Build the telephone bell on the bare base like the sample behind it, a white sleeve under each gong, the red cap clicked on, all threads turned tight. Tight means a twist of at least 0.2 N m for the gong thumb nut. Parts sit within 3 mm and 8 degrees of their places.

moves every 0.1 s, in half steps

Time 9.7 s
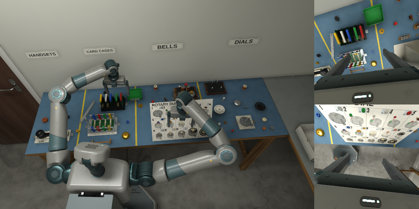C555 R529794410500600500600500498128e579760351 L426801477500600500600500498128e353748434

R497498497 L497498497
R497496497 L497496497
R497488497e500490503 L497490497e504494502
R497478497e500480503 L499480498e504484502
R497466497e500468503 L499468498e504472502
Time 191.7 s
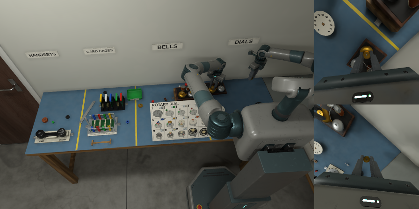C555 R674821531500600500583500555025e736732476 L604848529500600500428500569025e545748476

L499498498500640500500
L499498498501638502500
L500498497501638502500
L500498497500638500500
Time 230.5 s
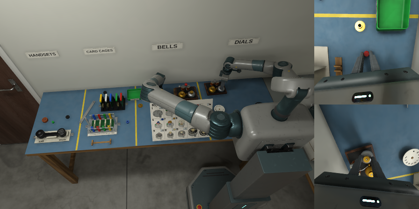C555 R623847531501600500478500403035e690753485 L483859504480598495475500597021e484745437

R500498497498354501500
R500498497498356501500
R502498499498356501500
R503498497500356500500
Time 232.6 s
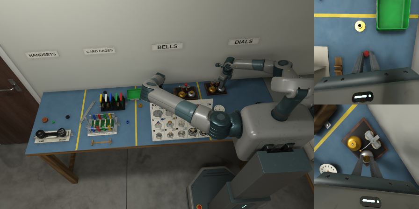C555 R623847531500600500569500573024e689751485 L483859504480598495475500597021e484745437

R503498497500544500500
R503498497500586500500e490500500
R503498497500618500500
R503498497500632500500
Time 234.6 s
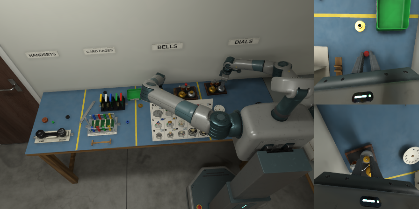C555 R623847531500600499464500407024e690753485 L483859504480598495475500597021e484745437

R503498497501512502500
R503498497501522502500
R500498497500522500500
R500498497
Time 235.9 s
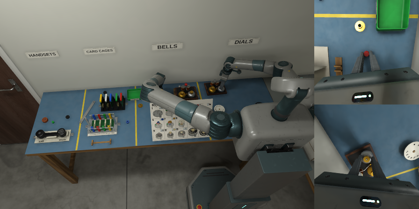C555 R623847531500600500455500411036e690753485 L483858504479598495476500597021e484745437

R526446482500490500500 L507432499500510500500e489460493
R557432462500480500500 L514398502500520500500
R589432441500472500500 L531378506500528500500
R609434431500468500500 L548370512500534500500
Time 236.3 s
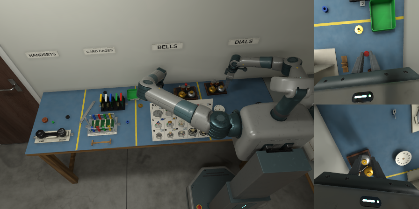C555 R632836525500600500465501406036e701746485 L485842505479598498487499599021e481737434

R616440425500464500500 L569376519500534500500
R618444423497464500500 L588390527500536500500
R617448422497462500500 L605410531498536501500
R618450421497464500500 L618428536498536501500e538464551
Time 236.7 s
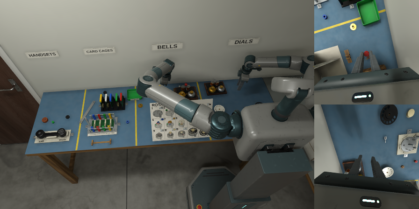C555 R651827513500600501485501401036e724738481 L500825509479598502508499600021e481729434

R620450422499464498500e619464451 L629446540497536500500
R621452421499464498500e620460442 L635460540499536498500
R621450421499462498500 L638472541500536500500
R621452421497462500500 L638484541500536500500
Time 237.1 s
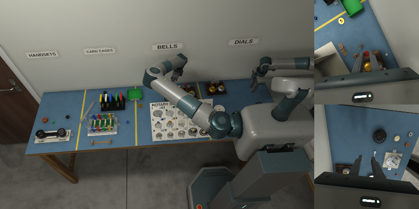C555 R670819500500600501506501400036e745732471 L522819516479598506528500596021e489724444

R620452422497464500500 L639490542500536500500
R620452422497464500500 L640494544500536500500
R617454422499464498500 L642496543502536499500
R610456427499466498500 L641498541502536499500
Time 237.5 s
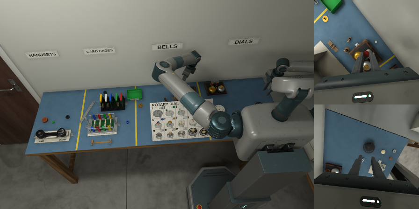C555 R689812488500600501526501403036e764727456 L545818524481598510547501588021e501724456

R598460434499470498500e577480410 L641500541502536499500
R580466443499474498500 L639500542502536499500e598508565
R560472457499480498500e545488438 L639500542500536500500e604506563
R540480470499486498500 L637500544500536500500e608508557
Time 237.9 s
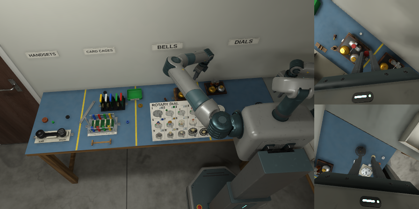C555 R703806479500600501540501408036e776724441 L568818531483598513564501576021e517725467

R525490480 L638508541500536500500e611514552
L638510541502536499500
R503496495 L638516541502536499500
L635522540502536499500
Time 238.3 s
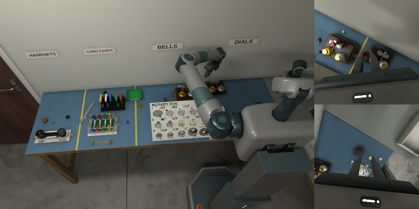C555 R705806478500600500542500409036e779724438 L589820537486598516577501564021e535727475

L627534537502534499500
L614548534502534499500
L590556526502530499500
L558564515502524499500
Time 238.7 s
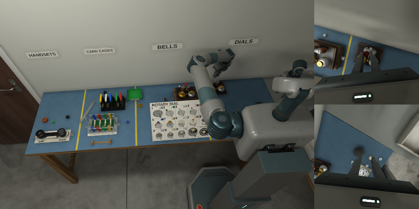C555 R705806478500600500542500409036e779724438 L610829544490598518589501546021e553734479

L529558507502516499500
L510546502
L502528499
L499512498
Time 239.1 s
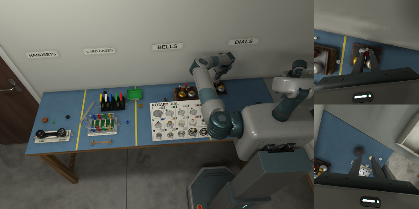C555 R705806478500600500542500409036e779724438 L613836545491598519591500541021e558740479

hold
hold
hold
hold
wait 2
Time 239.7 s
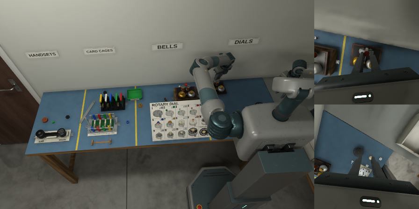C555 R705806478500600500542500409036e779724438 L613836545491598519591500541021e558741479

L495498497
R495496497 L492498496
R493496498
L495498497
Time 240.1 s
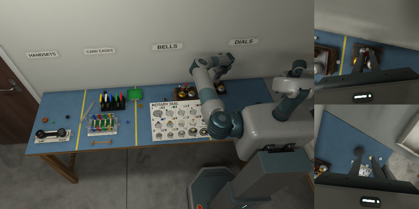C555 R705805478500600500542500409036e778724438 L612837545491598519591500541021e557741479

R496498498
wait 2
L499504498
L500508500
L500508500
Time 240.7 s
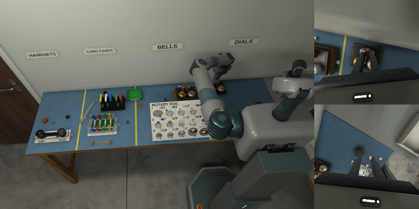C555 R705806478500600500542500409036e778724438 L612837545491598519591500541021e557741479

L500506500
hold
hold
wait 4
L496500498
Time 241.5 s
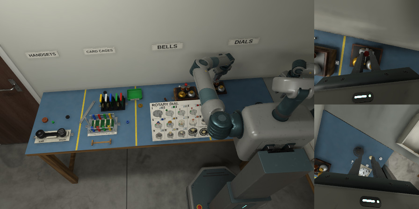C555 R705806478500600500542500409036e778724438 L612838545491598519591500541021e558742479

L496502498
L497504497
L497504497
L497506497
